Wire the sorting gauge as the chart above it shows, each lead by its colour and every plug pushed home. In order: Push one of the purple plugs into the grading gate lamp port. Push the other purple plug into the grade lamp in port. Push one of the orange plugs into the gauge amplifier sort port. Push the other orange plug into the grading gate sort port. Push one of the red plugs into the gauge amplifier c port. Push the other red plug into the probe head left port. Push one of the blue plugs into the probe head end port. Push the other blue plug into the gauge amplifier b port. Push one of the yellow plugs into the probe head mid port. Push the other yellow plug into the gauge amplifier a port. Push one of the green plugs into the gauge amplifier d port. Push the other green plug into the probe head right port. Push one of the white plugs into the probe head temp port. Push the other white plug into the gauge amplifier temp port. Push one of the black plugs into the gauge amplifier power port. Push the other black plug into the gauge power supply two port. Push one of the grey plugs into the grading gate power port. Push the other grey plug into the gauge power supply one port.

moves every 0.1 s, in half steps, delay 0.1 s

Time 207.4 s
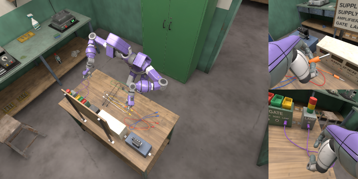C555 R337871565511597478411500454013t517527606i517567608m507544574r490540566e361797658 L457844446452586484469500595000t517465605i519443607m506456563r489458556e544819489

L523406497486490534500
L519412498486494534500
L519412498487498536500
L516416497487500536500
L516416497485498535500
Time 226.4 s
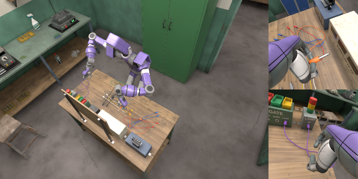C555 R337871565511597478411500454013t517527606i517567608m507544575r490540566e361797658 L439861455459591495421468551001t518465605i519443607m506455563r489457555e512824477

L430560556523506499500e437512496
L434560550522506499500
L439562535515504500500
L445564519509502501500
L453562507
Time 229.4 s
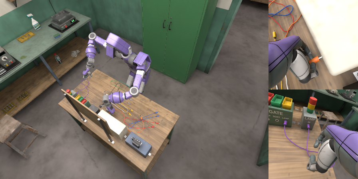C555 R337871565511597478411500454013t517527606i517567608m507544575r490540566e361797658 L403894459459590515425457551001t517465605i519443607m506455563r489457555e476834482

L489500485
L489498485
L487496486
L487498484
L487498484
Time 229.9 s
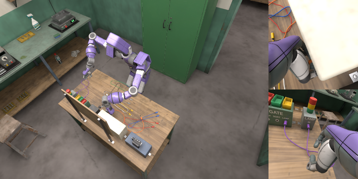C555 R338871566511597478411500454013t517527606i517567608m507544575r490540566e361797658 L401894457459590515425457551001t517465605i519443607m506455563r489457555e474834483

L489498490
L492496491
hold
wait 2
L496498495t502491496i502510495
L499500498t501500500i500501500
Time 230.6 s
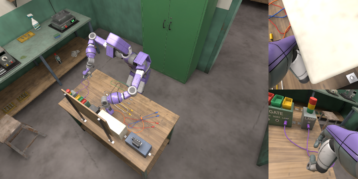C555 R338871565511597478411500454013t517527606i517567608m507544575r490540566e361797658 L400894455459590515425457551001t517465605i519443607m506455563r489457555e472834483

Lt500501500i500499500
L500500500t500502500
Lt500503501i500499499
L502498499t500503501i500499499
L507488501t500507500i499493500m500501504r500502504
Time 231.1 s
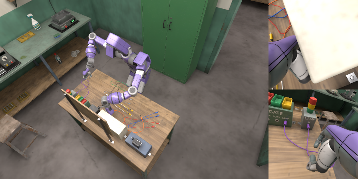C555 R337871565511597478411500454013t517527606i517567608m507544575r490540566e361797658 L400894455459590515426457551005t517467606i518440608m506455563r489457555e473834483

L517476504t500505500i499492500m500500506r501503506
L530464515t500503500i499495501m500500506r501502507
L545458529t501500500m500500506r500501506e554484479
L559454542502504499500m500501505r500500504e569482477
L568458547501512497500m500501504r500500503
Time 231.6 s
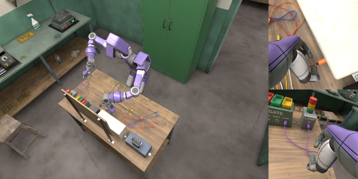C555 R337871565511597478411500454013t517527606i517567608m507544575r490540566e361797658 L407887458458590515426457551014t517473606i517433608m506455570r490459563e481831480

L564472527498522496500
L558484503498532494500
L548494486497536493500
L541498478496538495500
L537500475494538496500
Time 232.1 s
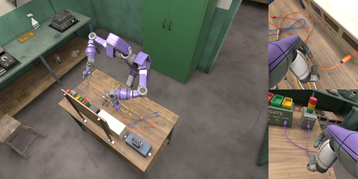C555 R337871565511597478411500454013t517527606i517567608m507544575r490540566e361797658 L423880463465592521437461567013t517473606i517433608m506456574r490459566e498828477

L537500475494536496500
L539500475494536496500
L538500477494536496500
L538500477493536499500e547484504
L538500477493536499500
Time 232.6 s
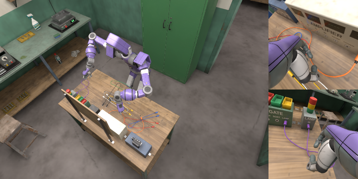C555 R337871565511597478411500454013t517527606i517567608m507544575r490540566e361797658 L433880457477594526463467587013t517473606i517433608m506456574r490459566e510826477

L539500475493538499500
L537500475493538499500
L538500477493536499500
L538500477494536501500
L538502477494536501500
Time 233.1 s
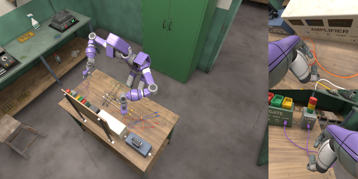C555 R337871565511597478411500454013t517527606i517567608m507544575r490540566e361797658 L444881451487596526494474596013t517473606i517433608m506456574r490459566e523823479

L540502476492536501500
L543502477493536503500
L543504479494536502500
L546508480494536502500
L546508480493536503500
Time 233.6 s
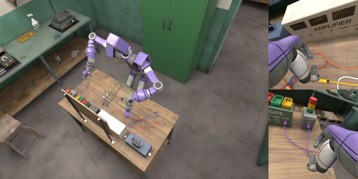C555 R337871565511597478411500454013t517527606i517567608m507544575r490540566e361797658 L454881445493597523524479595013t517473606i517433608m506456574r490459566e535821484

L547508482493536503500
L548508484495536504500
L547508482495536504500
L549508481495536504500
L549508481493538505500
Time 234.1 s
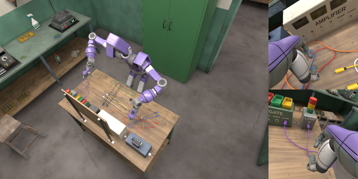C555 R337871565511597478411500454013t517527606i517567608m507544575r490540566e361797658 L467883440498598519557486581013t517473606i517433608m506456574r490459566e545818490

L549508481493538505500
L549510481495536504500
L546508480496536506500
L547508482496538506500
L549508481496538506500
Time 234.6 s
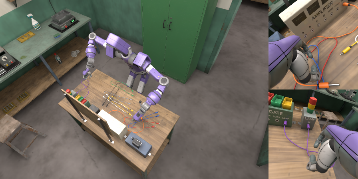C555 R337871565511597478411500454013t517527606i517567608m507544575r490540566e361797658 L480886435499599514582493557013t517473606i517433608m506456574r490459566e549817493

L547508482498536505500
L545508483498536505500
L538508486498532505500
L530506489498524505500e487506490
L517502495499514503500e491498493
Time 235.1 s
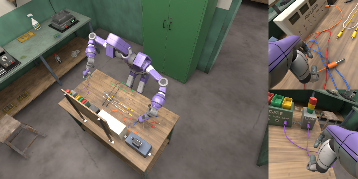C555 R337871565511597478411500454013t517527606i517567608m507544575r490540566e361797658 L492888430498599512596499528013t517473606i517433608m506456574r490459566e547820492

hold
hold
L500502500500500500500
hold
hold
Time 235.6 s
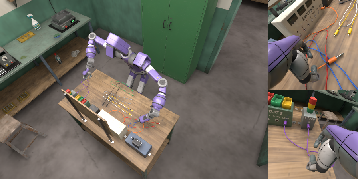C555 R337871565511597478411500454013t517527606i517567608m507544575r490540566e361797658 L494888429497599512598501522013t517473606i517433608m506456574r490459566e546819491

L495512513499496498500
L492526527497494499500
L489538540495492498500
L486542543495490498500
L489544535497492499500
